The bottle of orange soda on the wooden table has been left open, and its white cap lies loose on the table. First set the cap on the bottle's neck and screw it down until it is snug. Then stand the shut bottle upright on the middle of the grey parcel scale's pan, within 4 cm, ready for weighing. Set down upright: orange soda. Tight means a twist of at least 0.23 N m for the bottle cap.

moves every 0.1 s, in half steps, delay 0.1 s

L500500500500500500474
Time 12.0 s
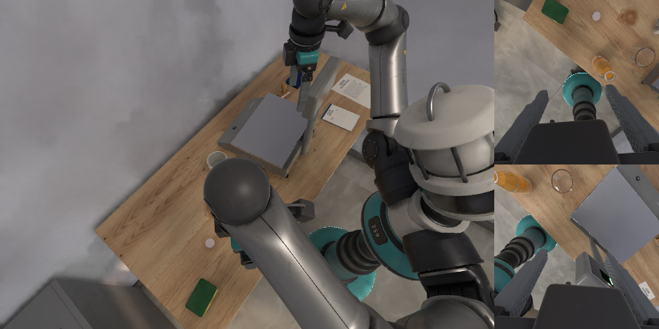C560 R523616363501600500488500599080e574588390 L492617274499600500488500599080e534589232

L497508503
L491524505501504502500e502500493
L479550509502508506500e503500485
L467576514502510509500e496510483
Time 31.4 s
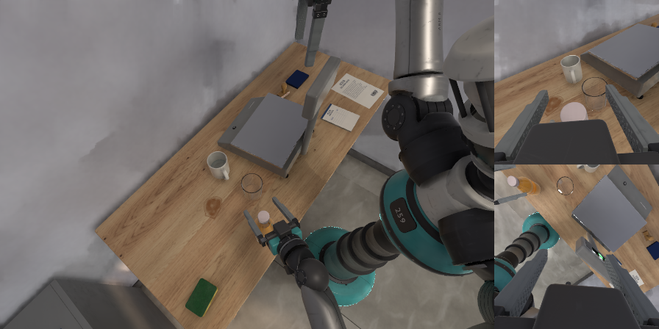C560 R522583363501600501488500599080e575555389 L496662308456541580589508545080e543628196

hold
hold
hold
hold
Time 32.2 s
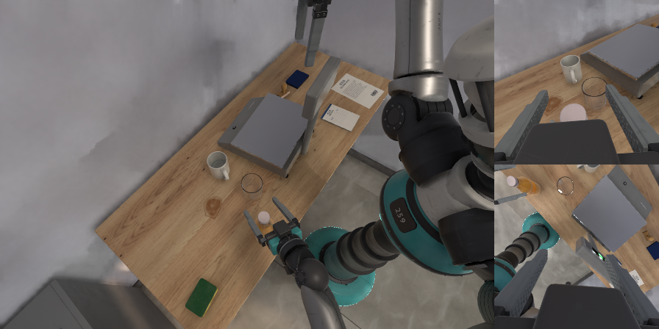C560 R523583363501600500488500599080e575555389 L496662308456541580589508545080e543628196

hold
hold
hold
hold
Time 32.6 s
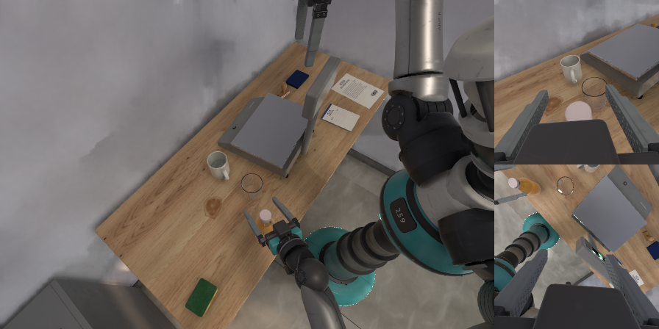C560 R523583363501600500488500599080e575555389 L496662308456541580589508545080e543628196

hold
hold
hold
hold
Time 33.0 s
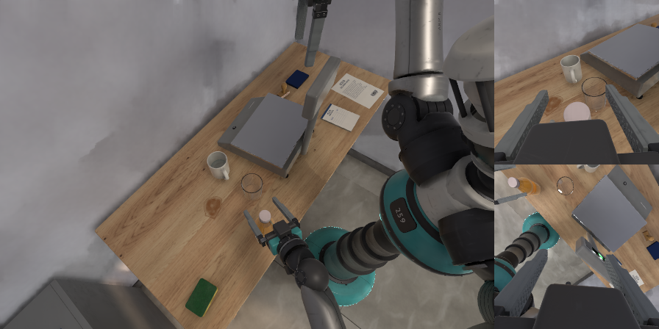C560 R523583363501600500488500599080e575555389 L496662308456541580589508545080e543628196

hold
hold
L502508499499500498500
L502518496498498494500
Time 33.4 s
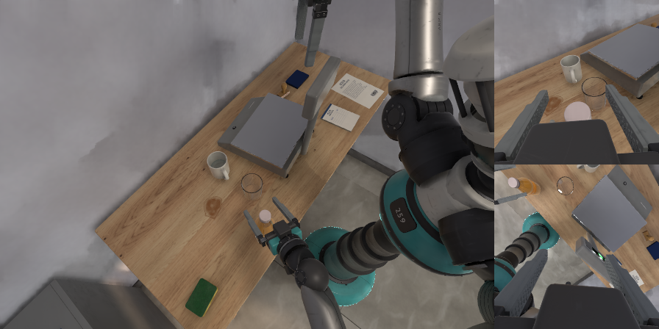C560 R523583363501600500488500599080e575555389 L496662308456541580589508545080e543628196

L503534495498496488500
L505546493497496487500
L503556495498498491500
L502558496499498493500
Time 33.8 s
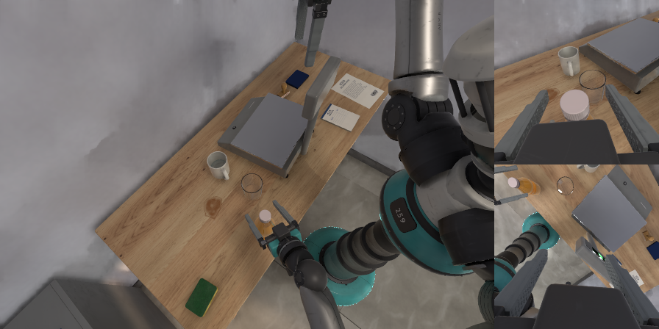C560 R523583363501600500488500599080e575555389 L497669307458545578589503546080e543630196

L502560499e516540510
L500558500
L500560500
L500556500
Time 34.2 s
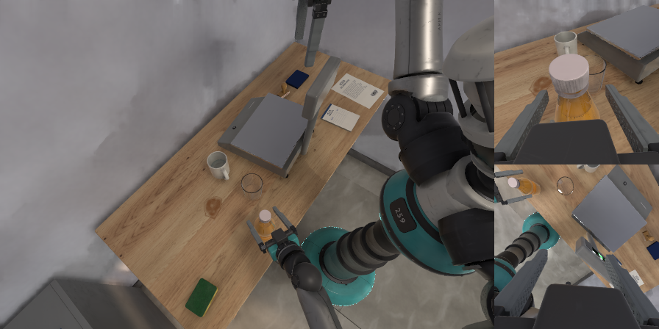C560 R523583363501600500488500599080e575555389 L497682307459547578588500547080e546637198

L502554499
L502546499
L500532500
L500520500e509516505
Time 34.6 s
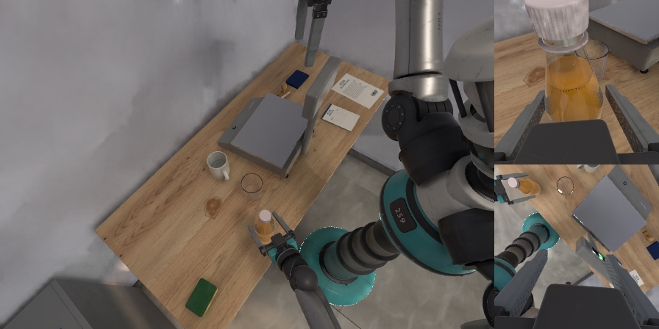C560 R523583363501600500488500599080e575555389 L497693306458547578588500547080e548644201

L500510500e508510504
Le504504502
hold
hold
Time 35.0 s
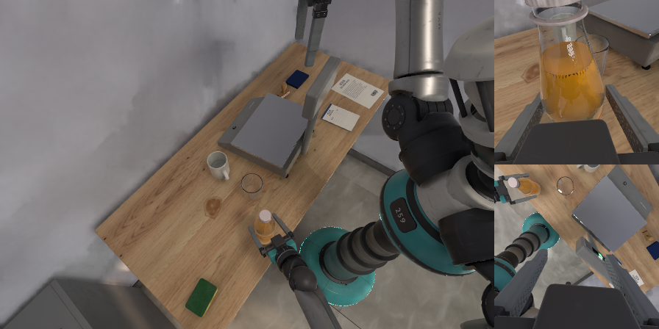C560 R523583363501600500488500599080e575555389 L497696306458547578588500547080e550646202

R500500500500500500492 L500500500500500500492
hold
R500500500500500500492 L500500500500500500492
L500500500500500500492
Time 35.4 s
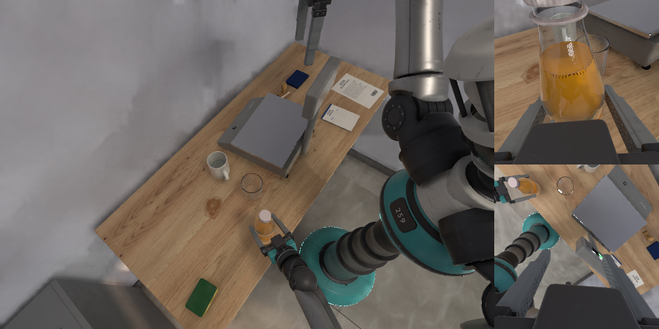C560 R523583363501600500488500599072e575555389 L497696306458547578588500547072e550646202

R500500500500500500492 L500500500500500500492
L501500502500500500492
R500500500500500500496
hold
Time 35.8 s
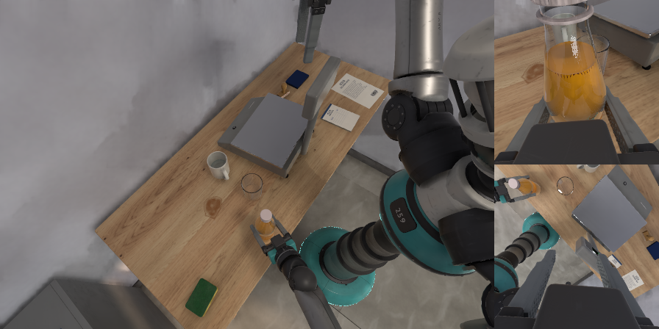C560 R523583363501600500488500599058e575555389 L497696306458547578588500547061e550646202

hold
R497504497 L501494502500502500492
R495510491500498500500 L501488502
R490520485500496500500 L498472501
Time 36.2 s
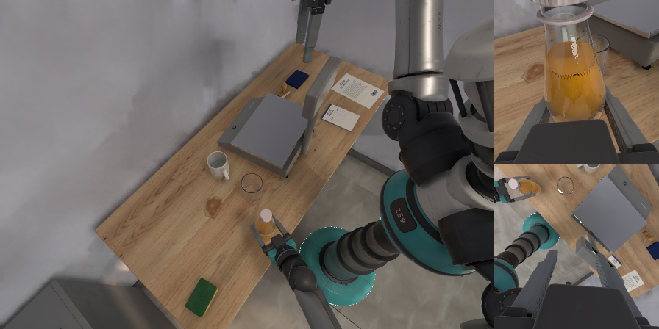C560 R522583363501600500488500599054e575555389 L497696306459547578588500547061e550645202

R487530477500494500500 L498456501
R480540470500494500500 L498442501
R477546465500492500500 L500432503
R475548463500492500500 L499426506
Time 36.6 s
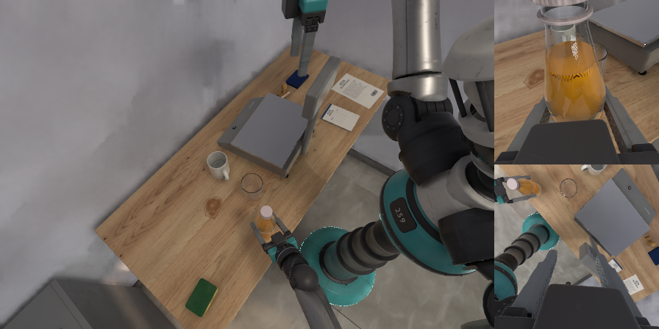C560 R519589358501600501484499599054e572556389 L497688307459547578589500547060e548642200

R474550462498492501500 L502424512500502500500
R474550462498492501500 L502428522
R474550462498490501500 L505432535501504502500
R475550463498490501500 L506444549501506502500
